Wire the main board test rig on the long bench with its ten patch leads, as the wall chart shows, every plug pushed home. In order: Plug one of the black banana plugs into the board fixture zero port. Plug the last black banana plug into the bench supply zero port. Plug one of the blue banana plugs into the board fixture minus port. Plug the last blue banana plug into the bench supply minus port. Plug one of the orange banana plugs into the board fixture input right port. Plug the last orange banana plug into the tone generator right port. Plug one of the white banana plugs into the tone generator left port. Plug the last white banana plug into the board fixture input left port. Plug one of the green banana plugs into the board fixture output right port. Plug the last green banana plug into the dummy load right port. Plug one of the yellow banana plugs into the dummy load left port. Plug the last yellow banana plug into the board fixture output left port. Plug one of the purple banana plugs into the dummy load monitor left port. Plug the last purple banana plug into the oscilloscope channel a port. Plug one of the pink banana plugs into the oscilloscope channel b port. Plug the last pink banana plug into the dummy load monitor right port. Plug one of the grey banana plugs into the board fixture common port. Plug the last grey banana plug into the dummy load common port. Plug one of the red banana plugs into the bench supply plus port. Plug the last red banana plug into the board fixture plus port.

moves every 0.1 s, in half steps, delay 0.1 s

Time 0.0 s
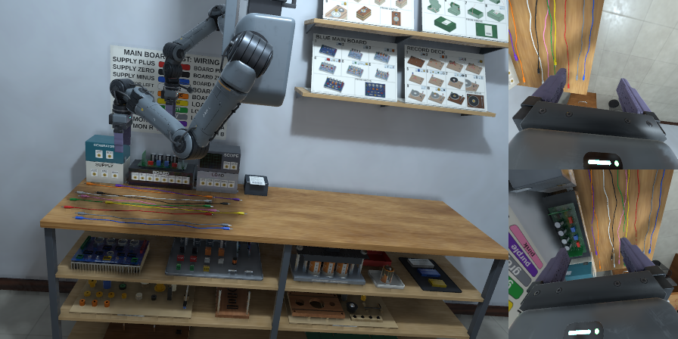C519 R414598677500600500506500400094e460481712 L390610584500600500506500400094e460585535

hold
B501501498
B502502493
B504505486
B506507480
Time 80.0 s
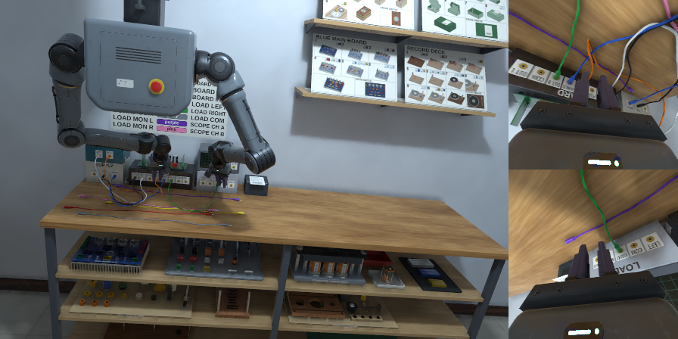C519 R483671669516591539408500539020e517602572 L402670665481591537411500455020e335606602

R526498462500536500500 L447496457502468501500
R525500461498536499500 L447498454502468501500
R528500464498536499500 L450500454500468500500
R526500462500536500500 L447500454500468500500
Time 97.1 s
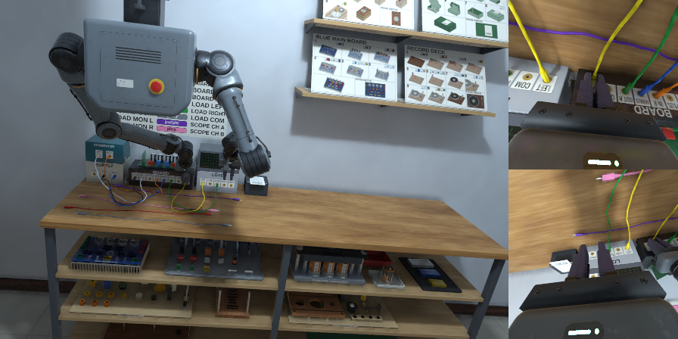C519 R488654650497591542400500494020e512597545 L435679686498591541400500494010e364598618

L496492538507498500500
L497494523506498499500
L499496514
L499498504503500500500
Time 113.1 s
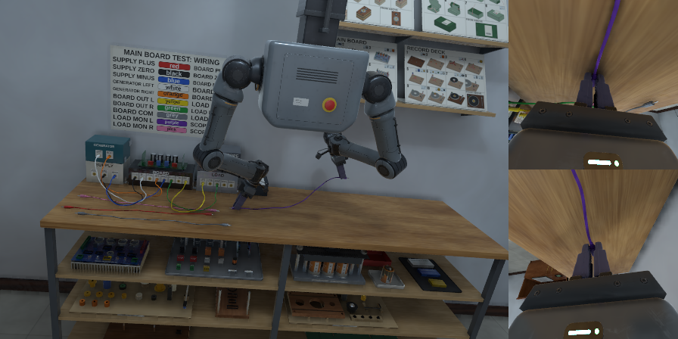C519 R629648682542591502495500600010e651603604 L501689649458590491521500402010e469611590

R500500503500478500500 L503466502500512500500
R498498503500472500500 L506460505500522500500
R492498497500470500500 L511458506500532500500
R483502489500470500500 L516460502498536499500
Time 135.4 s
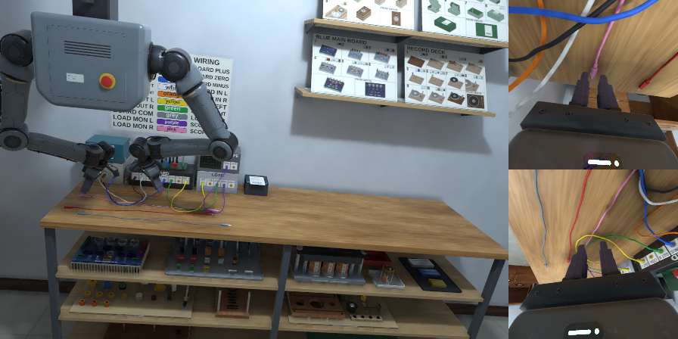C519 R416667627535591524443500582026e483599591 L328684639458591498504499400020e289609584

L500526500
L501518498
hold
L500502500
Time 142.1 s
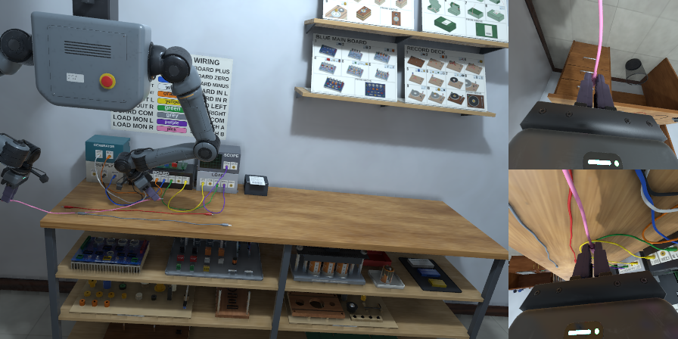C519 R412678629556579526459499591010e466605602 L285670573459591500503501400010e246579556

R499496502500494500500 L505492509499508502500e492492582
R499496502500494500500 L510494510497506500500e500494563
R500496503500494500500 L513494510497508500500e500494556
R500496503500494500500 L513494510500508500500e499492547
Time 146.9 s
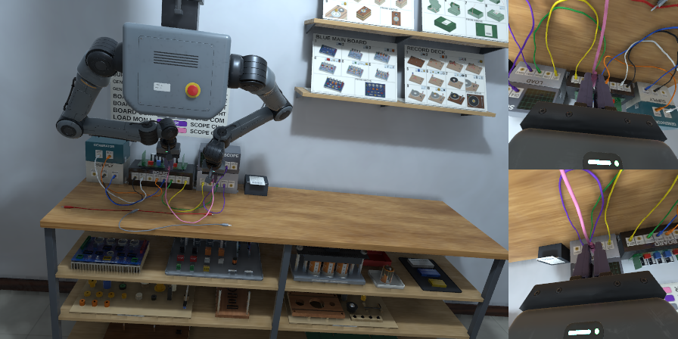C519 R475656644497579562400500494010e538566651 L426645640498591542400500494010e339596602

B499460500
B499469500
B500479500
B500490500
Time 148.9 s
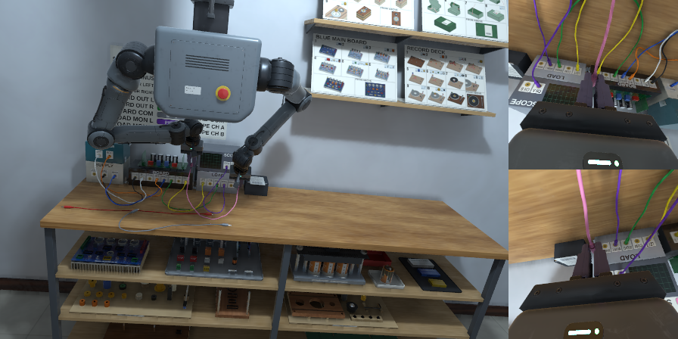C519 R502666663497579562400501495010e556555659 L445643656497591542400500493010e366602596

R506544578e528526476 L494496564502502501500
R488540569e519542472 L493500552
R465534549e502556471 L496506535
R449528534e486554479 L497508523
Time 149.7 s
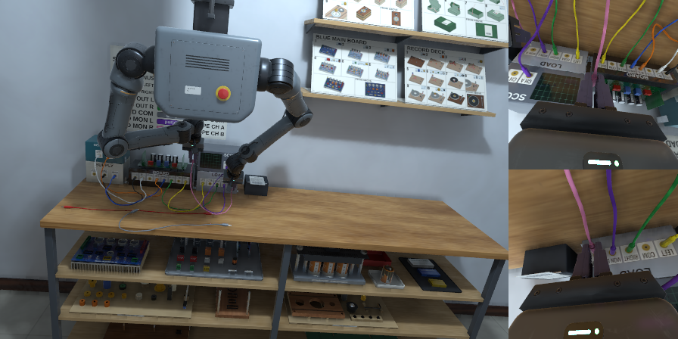C519 R492679684496579561400500494010e558571650 L444645672497591542400500494010e378608592

hold
hold
hold
hold
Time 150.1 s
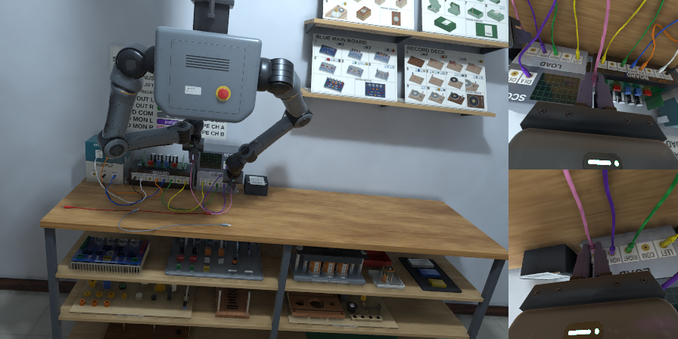C519 R492679684496579561400500494010e558571650 L444645672497591542400500494010e378608591

R500500510
R498498519
R498498519
R498498516
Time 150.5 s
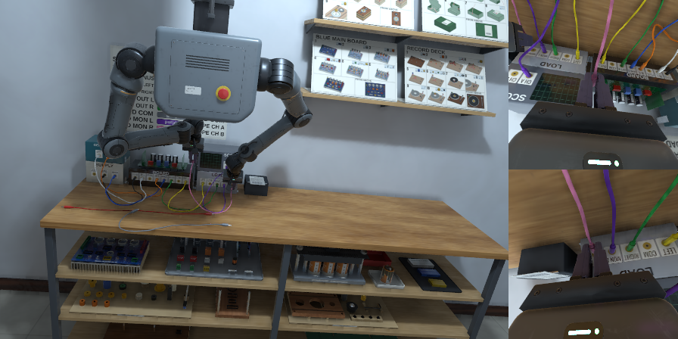C519 R492679687496579561400500494010e558571650 L444645671497591542400500494010e378608591

R499500514
R499500514
hold
R499498512
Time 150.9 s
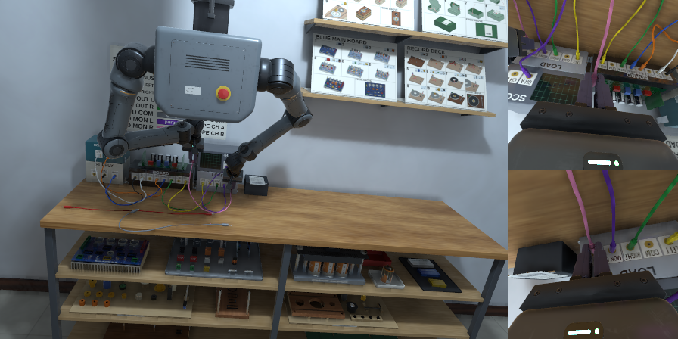C519 R492679688496579561400500494010e558571650 L444645671497591542400500494010e378608591

hold
hold
R499496517503500500500
R498494526504500501500
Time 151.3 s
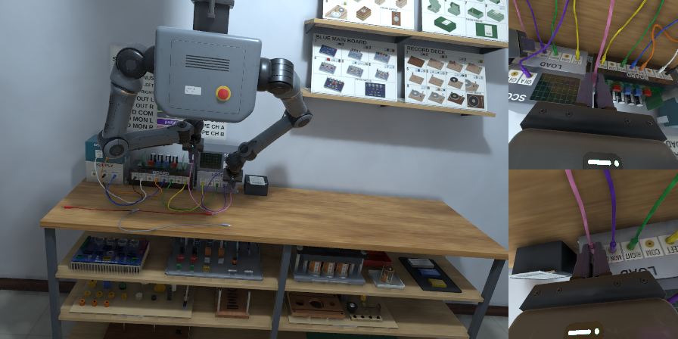C519 R492679689497579561400500494010e558571650 L444645671497591542400500494010e378608591

R498492536506500502500
R497490540e490492510
R498492532
R499494514504502501500
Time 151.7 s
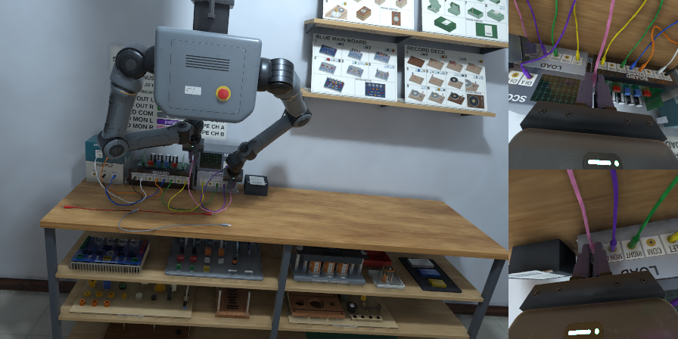C519 R492679691496579561400500493010e557571651 L444645671497591542400500494010e378608591

R499498504503502500500
R500500497
R501500496
hold
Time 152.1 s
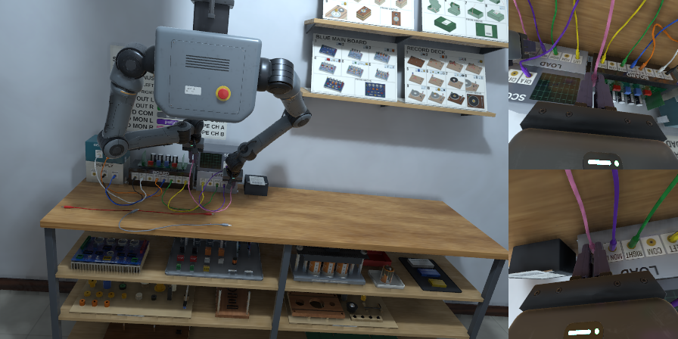C519 R492679691496578562400500494010e557571651 L444645672497591542400500494010e378608591

hold
R501500496498500499510
hold
hold
hold
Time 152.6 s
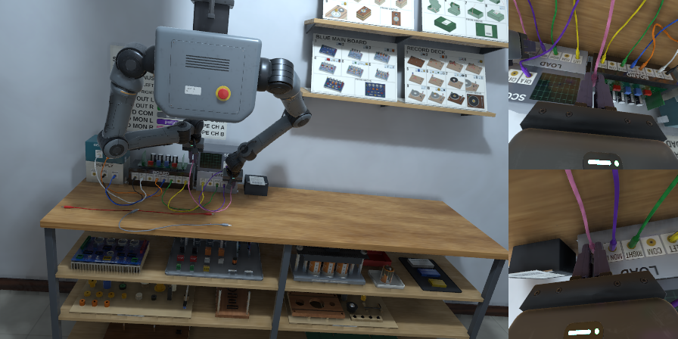C519 R492679691496579562400500494014e557571651 L444645672497591542400500494010e378608591

hold
R499500502
R500492493
R507478478499500502500
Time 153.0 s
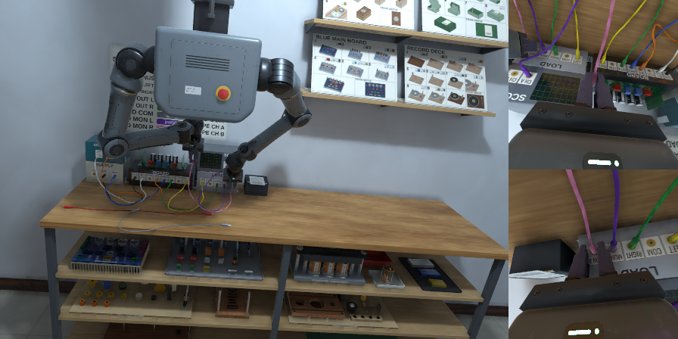C519 R492679690497579562400501494020e557571650 L444645672497591542400500494010e378608591

R530470468497500500500e538474496
R562470462493500500500e559462489 L503500500
R583472458491500498500 L519500502
R589470453490500500500e590464455 L545502507
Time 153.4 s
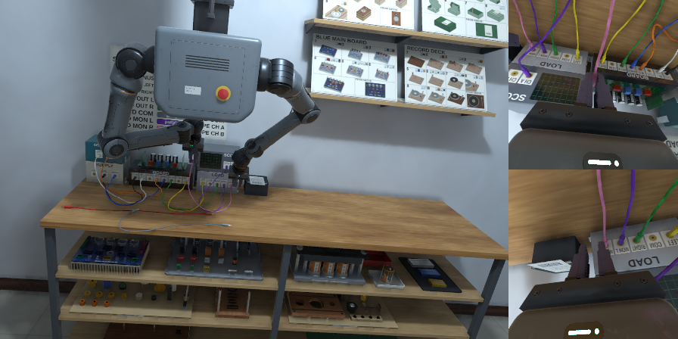C519 R501672682496581559400500494020e566566649 L445645672497591542400500494010e378608591

R587468449490500500500e597470436 L570504511
R587466449490500500500e592468427 L590506511
R584464446488500499500e586462420 L601508512
R584464446488500499500e579460414 L603508514
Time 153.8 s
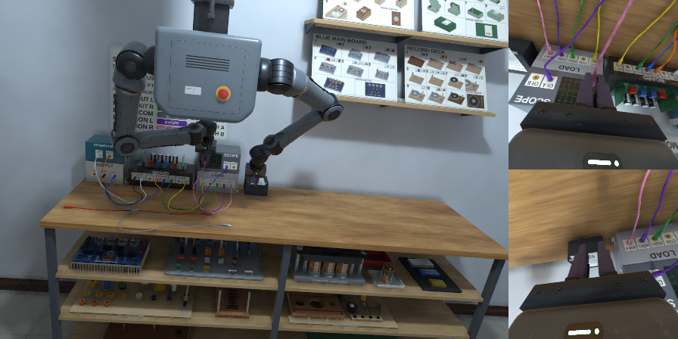C519 R520665671496585552400500494020e586558636 L461646674497591542400499494010e386608601

R584464446490500500500e570450415 L603506514
R583464448491500498500 L603506514
R577466453491500498500 L595512517
R567472458493500500500 L579520525
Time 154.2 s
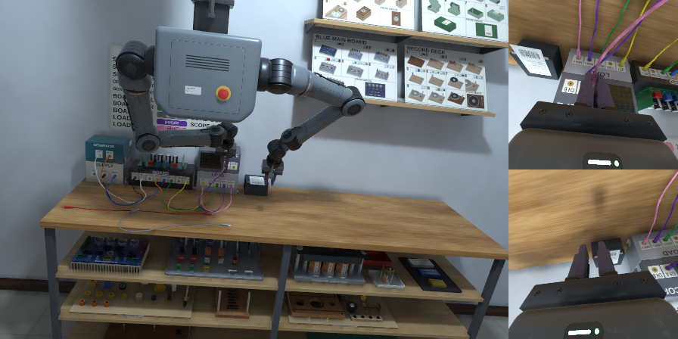C519 R538657659497589546400500494020e602547617 L484648677497591542400500494010e405605610

R545480471494500501500 L552526530
R520492487 L522530534
L499524527
L496512512
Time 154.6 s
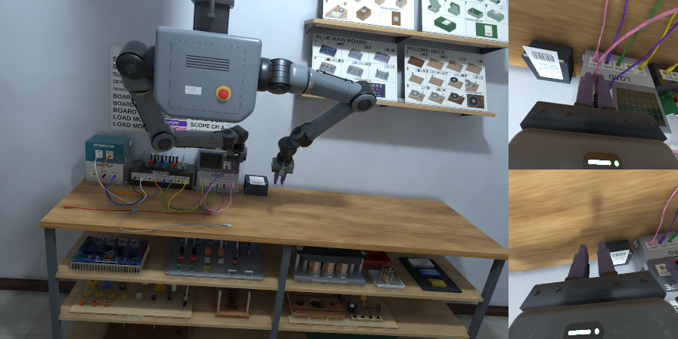C519 R547653654497590542400500493020e607540605 L494654683497591542400499494010e419603612

L499502502
hold
hold
hold
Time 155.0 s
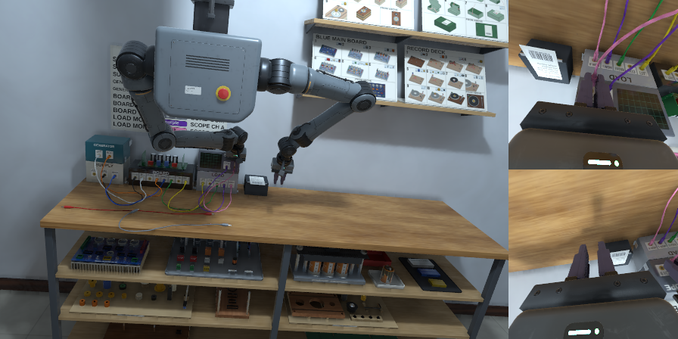C519 R546653654497591542400500493020e607540605 L493654684497591542400500494010e420603612

hold
L499500502
R497500500
hold
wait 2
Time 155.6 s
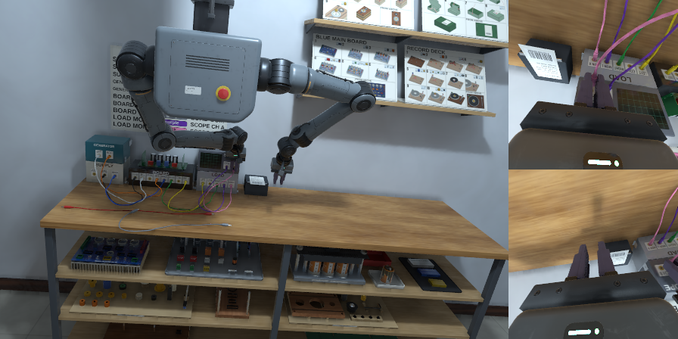C519 R546653654497590542400500493020e607540605 L493654684497591542400500494010e420603612

L500498510
L501498518
L501498518
L499500514
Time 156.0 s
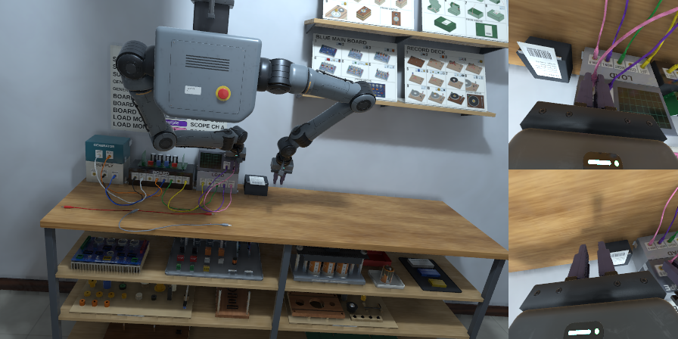C519 R546653654497591542400500494020e607540605 L493654686497591542400500494010e421602612

L497500513
L498498516
hold
hold
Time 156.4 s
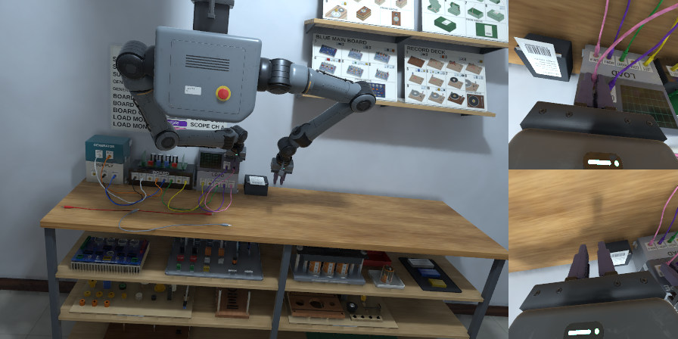C519 R546654653497591542400500494020e607540605 L493654689497591542400500495010e422602613

L499498504
hold
L500498507
L499496514503498500500
L497494523
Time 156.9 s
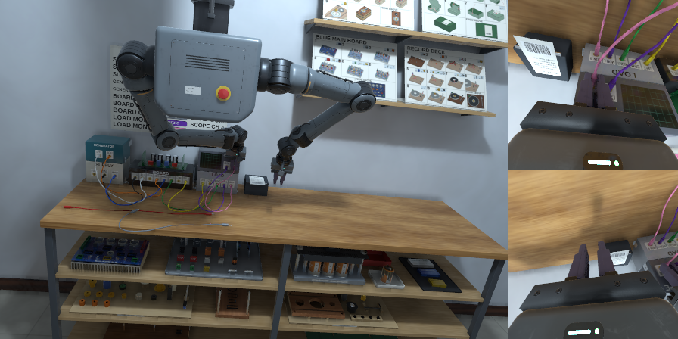C519 R546654654497591542400500494020e607540605 L493654689497591542400500494010e423601613

L497492533506500499500
R501498506 L498490536508500499500
L499492522
L499496512506498499500
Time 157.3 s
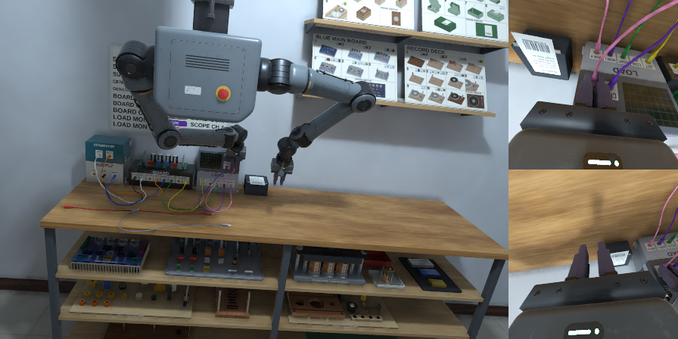C519 R546654653497591542400500494020e607540605 L493654691497591541400500494010e424601614

L500498503503500500500
L501500496
L499502494
L499500494500500500500
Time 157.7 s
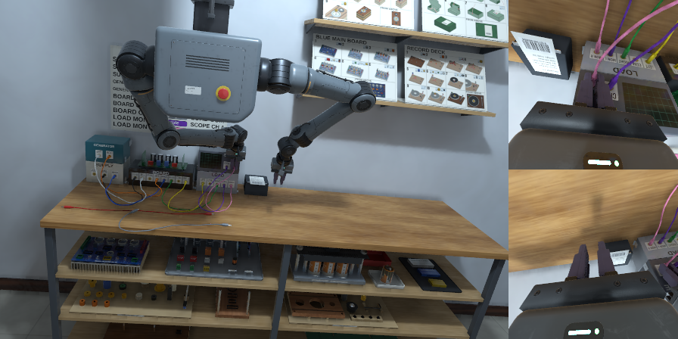C519 R546653654497590542400500494020e607540605 L493654691498591542400500494010e423601614

hold
hold
L499500494499498502510
hold
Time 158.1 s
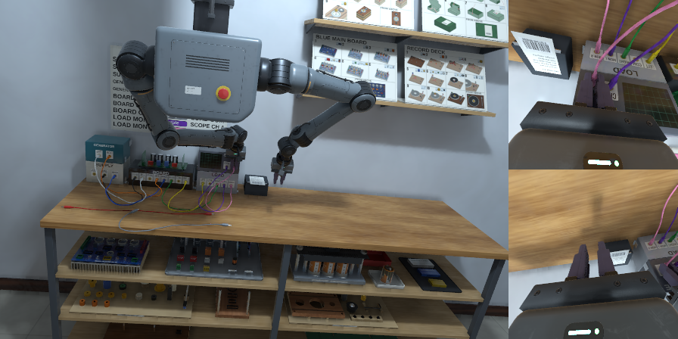C519 R546653654497590542400500494020e607540605 L493654691498590543400500494010e423601613

L499500494498500499500
hold
hold
L502500501
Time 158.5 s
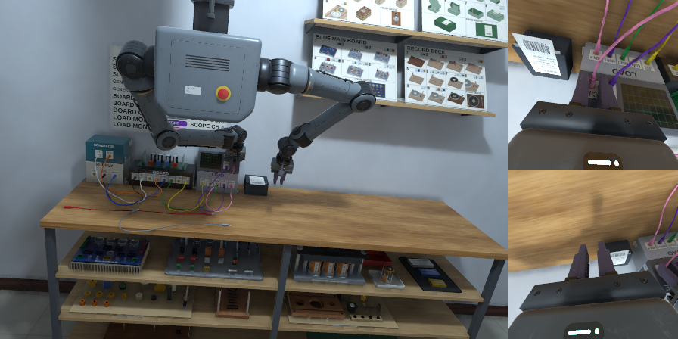C519 R546653654497591542400500494020e607540605 L493655690498591542400500494020e423601613

R500500500500504500500 L500492493
R500500500500510500500 L501478478
R497500498500518500500 L494470462500502500500
R490502490500526500500 L481470445500506500500
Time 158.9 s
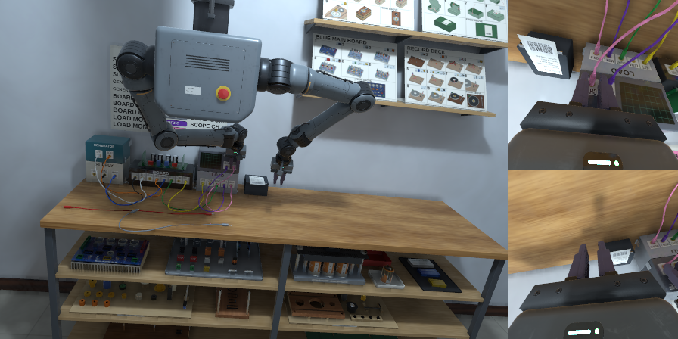C519 R546653654499590543400500499020e607541606 L493651687498591542400501494020e421602613

R479506479500532500500 L459482438499510502500
R466510469500532500500 L435504440499512502500
R457514464500532500500 L421518445500512500500
R455516460498532499500 L417522444500512500500
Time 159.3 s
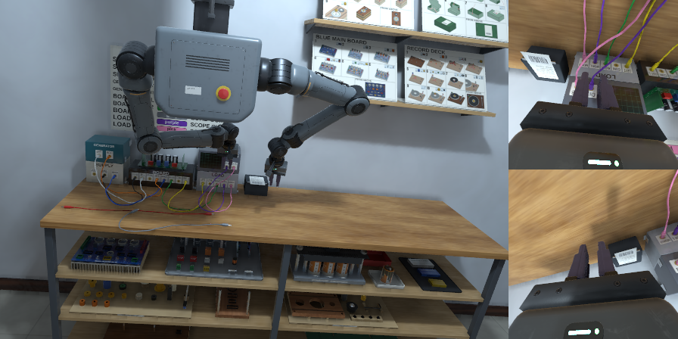C519 R541655649509591542402500522020e604545612 L482649674501591542400500502020e407606609

R463512466498528499500 L430516454500510500500
R476508479500518500500 L455510470
R488506486501512498500 L472508481499504502500
R491504488501510498500 L479506484
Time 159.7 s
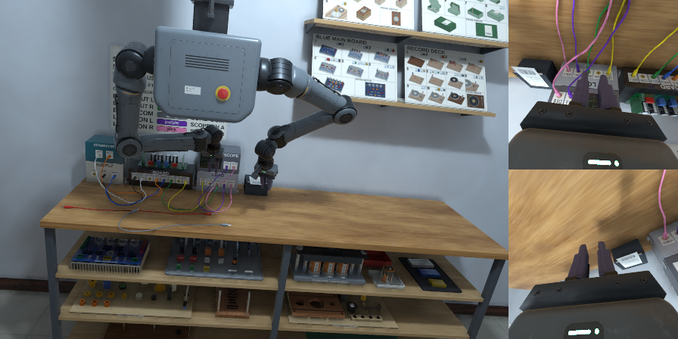C519 R533657642516591539408500539020e597557621 L469652666504591542400501508020e390609599

R484506488500510500500e485554481 L475506483500504500500
R483506489499510502500e486566456 L472506484
R485506486500510500500e489572436 L473508482500502500500
R487504487500510500500e482576421 L475506483500504500500
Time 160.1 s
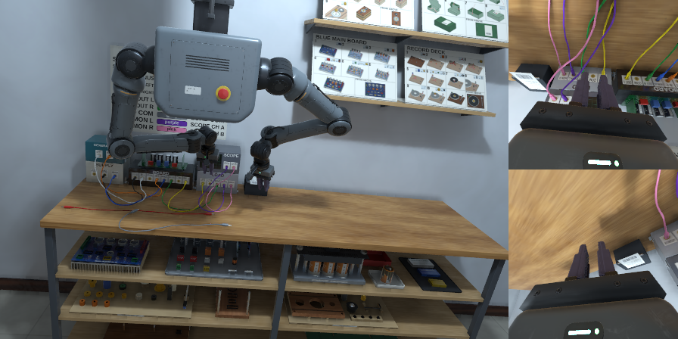C519 R530658640519591538411499546020e594568617 L464653662505591542401500511020e385609595

R489504489500512500500e477576409 L473506482500504500500
R487506487501512498500 L472508481500504500500
R488506486501512498500 L472506481500504500500
R488504486500512500500 L472506481500504500500
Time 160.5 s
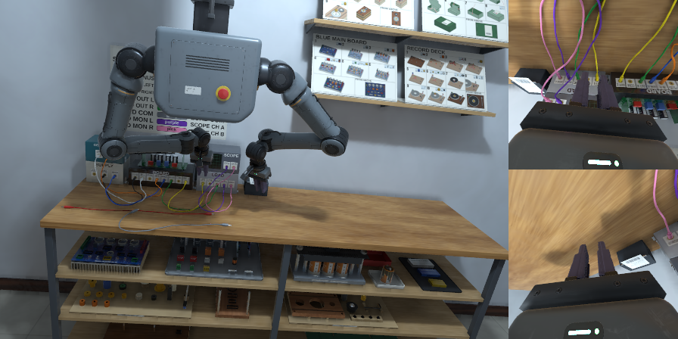C519 R527659637522591536415500553020e589584598 L458655658506591542401501514020e379609589

R485504486501512498500 L469508478502504501500
R471508475501520498500e464536445 L448514465502506501500
R458512466500530500500 L427518451500510500500e441480417
R453514456500532500500e452538461 L417520441498512499500e442474395
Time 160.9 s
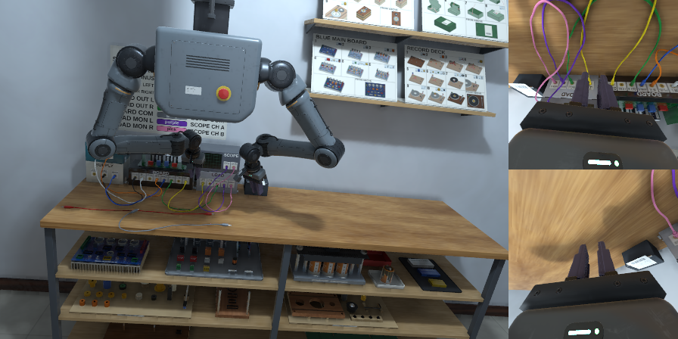C519 R522661633527591532423500564020e582593584 L448657652508590542402500518020e371607581

R453512459502532501500e463528486 L417518444500512500500e448466394
R456512462502532501500e469522501 L419518448500512500500e451458402
R456514462500532500500e470520507 L420520446500512500500e448448417
R453514459500532500500e469520511 L417520444500510500500
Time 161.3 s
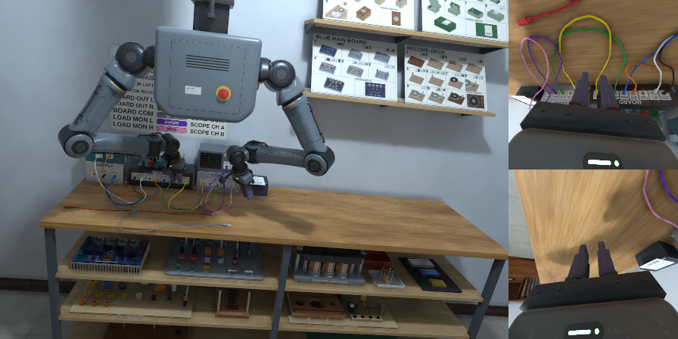C519 R512664623534591525442500581020e573599578 L430661639512591540404500527020e359600558

R455514460500532500500e469520514 L417518447500510500500
R455514460500532500500e468520516 L417518447500512500500
R455512460500532500500e465518516 L419518445500512500500
R453512459500532500500e463518515 L418520442500512500500
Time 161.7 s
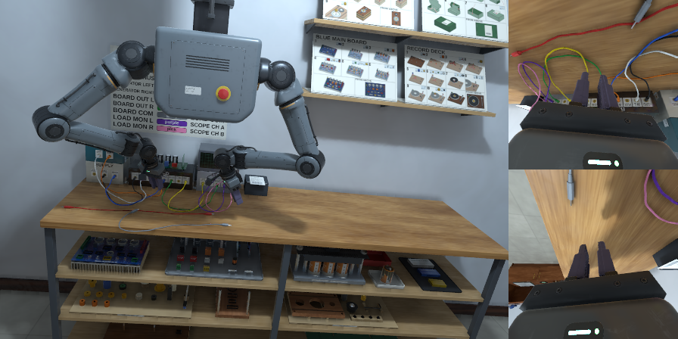C519 R502667614540591515464500593020e566604581 L411665627515591539407500536020e344585548

R455516460500532500500e465518513 L421522445500510500500
R458520463500530500500e464516510 L427524451500510500500
R466524469500528500500e467512507 L439528458500508500500
R480530480500524500500e478508506 L461532475500504500500
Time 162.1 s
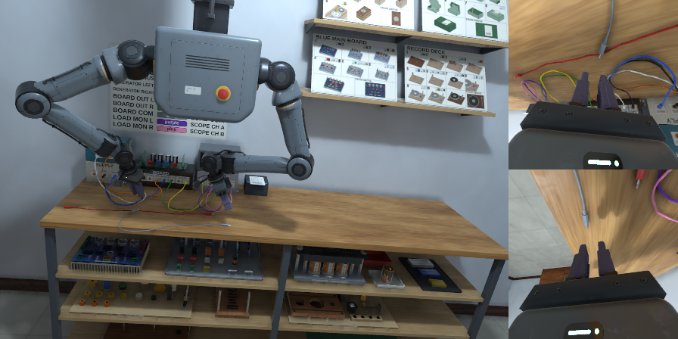C519 R492671606542590505487500599020e558608584 L395670616519591538410500543020e331566548

R493532490500516500500e490504507 L484534488500502500500
R500518497502508501500 L498520496
L500506500
R499500502
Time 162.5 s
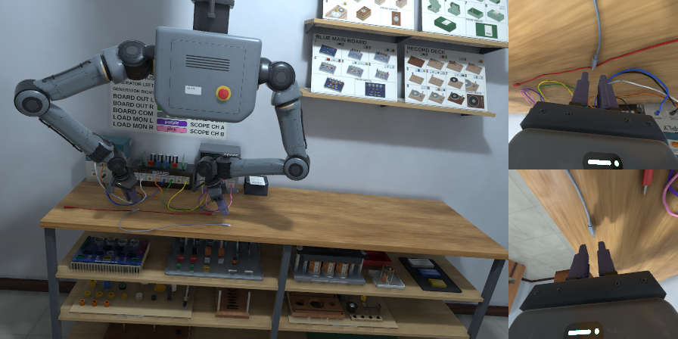C519 R491676604543590502498499600020e554609586 L391676613519590538410500545020e331565547

hold
R500500500
L500500500500500500497
R498510499 L502508501500502500497
R500524500e495502509 L503524502
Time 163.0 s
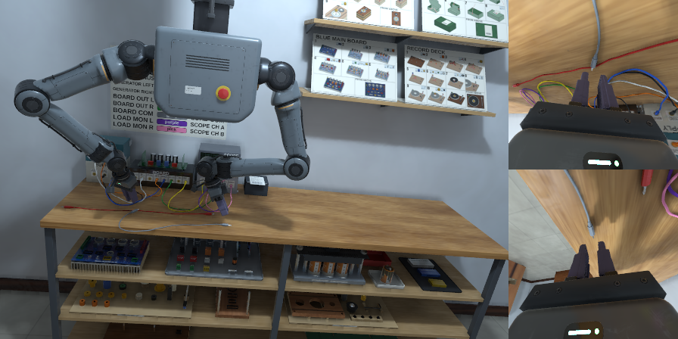C519 R490676604542591502497499600020e554609586 L391676613519591538410500545020e331565547

R499536502e495502514 L505536504500502500500
R500542503497500500500e490502513 L505542506499502502497
R499540502e490502510 L502538504
R500534500e491502508 L500534503500502500500
